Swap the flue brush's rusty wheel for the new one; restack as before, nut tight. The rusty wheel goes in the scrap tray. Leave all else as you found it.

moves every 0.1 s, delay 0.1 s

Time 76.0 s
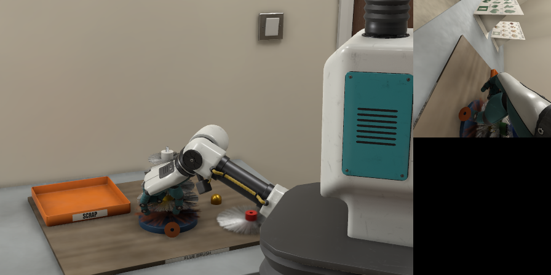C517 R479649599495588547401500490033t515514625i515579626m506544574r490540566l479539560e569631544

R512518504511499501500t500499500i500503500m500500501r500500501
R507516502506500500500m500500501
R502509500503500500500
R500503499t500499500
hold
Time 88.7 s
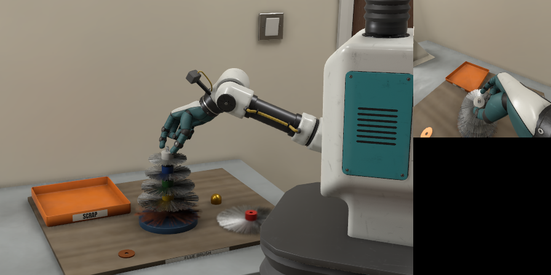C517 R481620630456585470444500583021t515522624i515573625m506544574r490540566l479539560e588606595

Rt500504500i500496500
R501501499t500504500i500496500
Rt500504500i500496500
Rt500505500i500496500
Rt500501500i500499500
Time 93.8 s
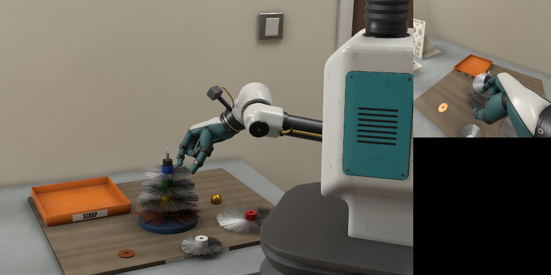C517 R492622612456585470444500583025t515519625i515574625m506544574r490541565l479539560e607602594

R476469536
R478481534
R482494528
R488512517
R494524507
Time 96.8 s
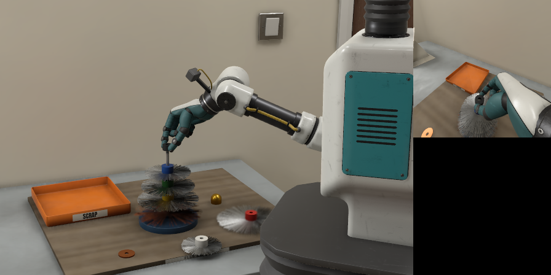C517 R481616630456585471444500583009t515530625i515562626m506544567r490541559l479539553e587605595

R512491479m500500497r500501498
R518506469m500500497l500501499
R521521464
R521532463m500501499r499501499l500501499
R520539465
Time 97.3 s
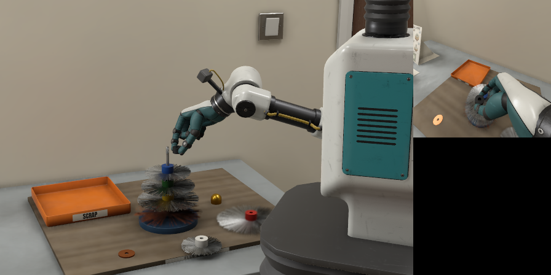C517 R489618618456585471444500583009t515530625i515562626m506544563r490542556l478541551e599600598

R518544468
R517546470
R516546471
R516546471
R515546473
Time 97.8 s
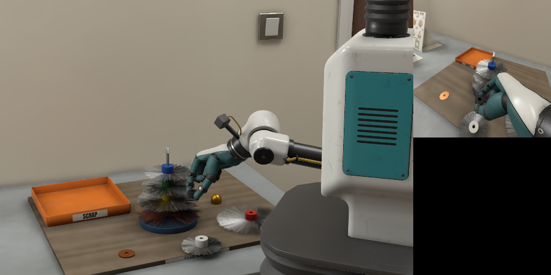C517 R498640602456585471444500583009t515530625i515562626m506545563r490542556l478542551e610613580

R512541478
R507535486
R503526493
R500518498
R500511500
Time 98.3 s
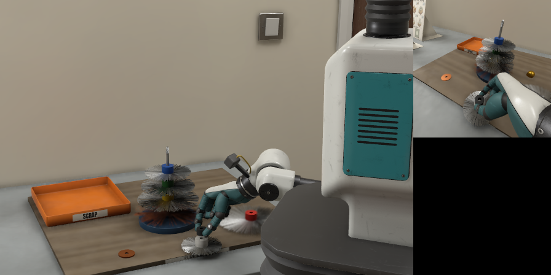C517 R503658595456585470444500583009t515530625i515562626m506545563r490542556l478542551e613623559

R499504500
hold
hold
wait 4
Rt500505499i501495499
R498498499t500499500i500499500
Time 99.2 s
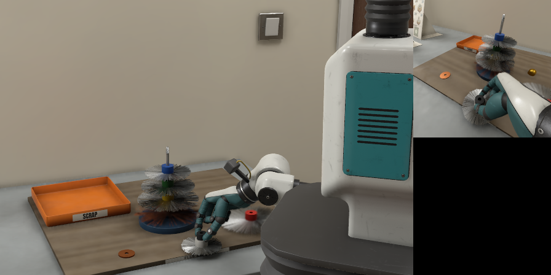C517 R503661595456585470444500583009t515530625i515562626m506545563r490542556l478542551e613624558

Rt500498500i500502500
R499496499t500496500i499504500
R500486500t500491499i500511499m500500502r500499502l500499501
R500475500t500489499i500513499m500498506r500498506l501497503
R499461503t500493500i500509500m500499504r500499505l501498505
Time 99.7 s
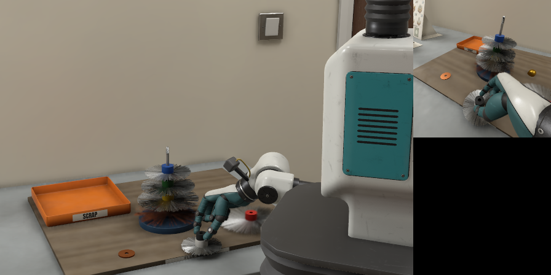C517 R502658595456585470444500583018t515524625i515568626m506545563r490542556l478541551e613623559

R497452507i500503500m500500506l501499503
R495449515m500500506r500500502l500500502
R493451523r500500502l500500502
R491458533m500500503
R489466540r500500502l501500502
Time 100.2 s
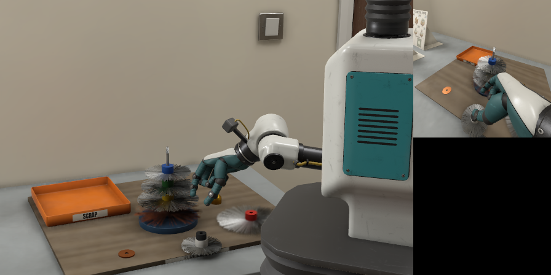C517 R501637601456585471444500583028t515517625i515576625m506544573r490541562l478539556e616609582

R488475546m500500501r500500502l501500502
R487481549r500500502
R487486549l500500502
R487488547r500499501l500500501
R485492536
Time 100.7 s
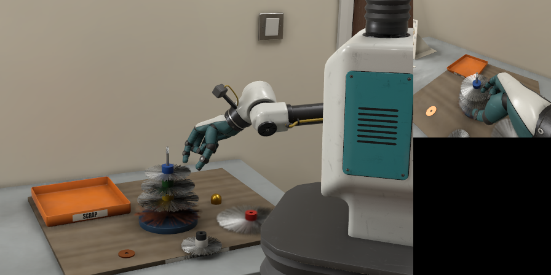C517 R496625624456585470444500583028t515517625i515576625m506544574r490541565l479539559e611584604

R482496523
R476501504
R472505490
R475505485
R482504487
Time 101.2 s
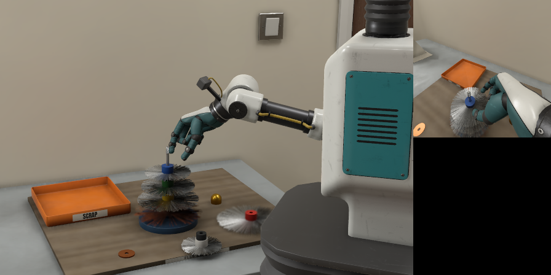C517 R486624633456584470444500583028t515517625i515576625m506544574r490540566l478539560e594602597

R491501493
hold
hold
R501498499
hold
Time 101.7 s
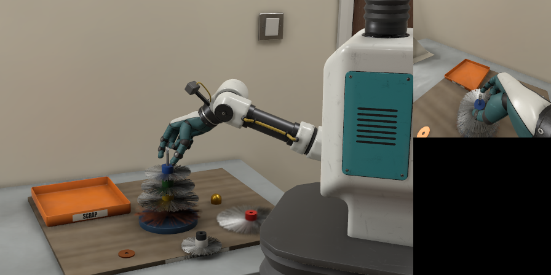C517 R481626630456585470444500583028t515517625i515576625m506544574r490540566l478539560e587609592

hold
hold
R501498499
R502498499
hold
R500498498
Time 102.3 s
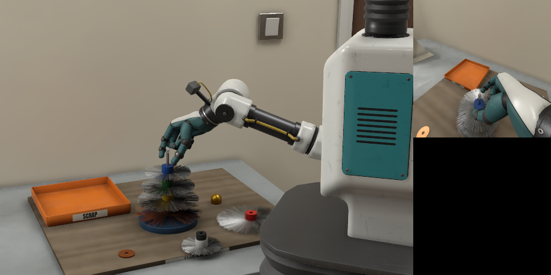C517 R481625630456585470444500583028t515517625i515576625m506544574r490540566l478539560e587609592

hold
hold
R500505499t500505500i500495500
R500512499
R500514499t500505500i500495500
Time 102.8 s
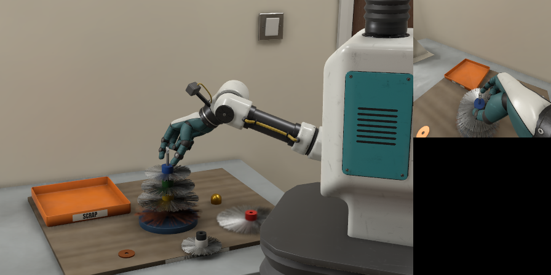C517 R481627630456585470444500583024t515520625i515574626m506544574r490540566l478539560e587609592

R500511499t500505500i500495500
R500506498t500504500i500495500
Rt500505500i500494500
Rt500505500i500494500
Rt500501500i500499500
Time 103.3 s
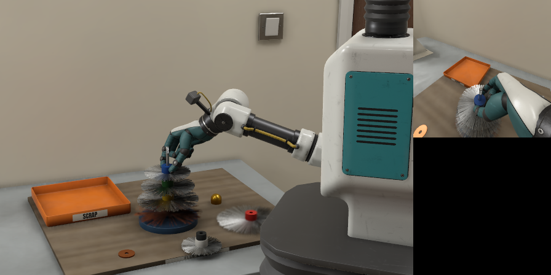C517 R481631630456585470444500583015t516526625i515567626m506544574r490540566l478539560e587611589

Rt500505498i501495498m500500499
Rt500509497i501491497m500500497r500500497l501500498
hold
Rt500505499i500495499m500500497r500500497l501501497
Ri500496499m500500497r500500497
R500491499t500504499m500500497l500500498
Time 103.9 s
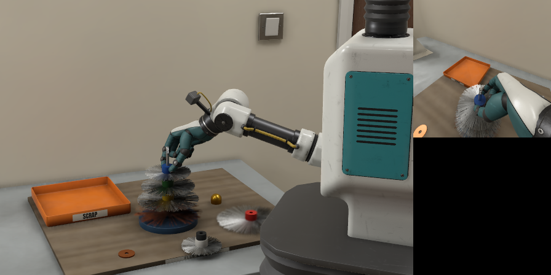C517 R481631630456585470444500583013t516526624i515566625m506544571r490540563l479539557e587611589

R500480499r500501498l500501498
R500464499
R500451499
R501446500t500506499i501495499m500500499
R502451503t500507499i501494499r500501499l500500499
